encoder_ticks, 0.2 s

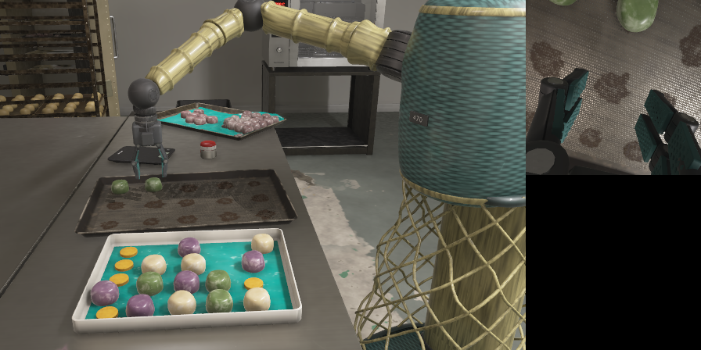R joints 115 57 42 93 104 65 -50, 757 -487 108, -1 0 -100, -97 24 0, 64. Torso joints 689. Base. Camera 1046 842 614, -41 -83 -37, -90 44 1
3362,2700,2527,3101,3226,2782,1481,64,689,0,0,2048

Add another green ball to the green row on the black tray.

3350,2652,2539,3110,3236,2768,1541,64,688,0,0,2048
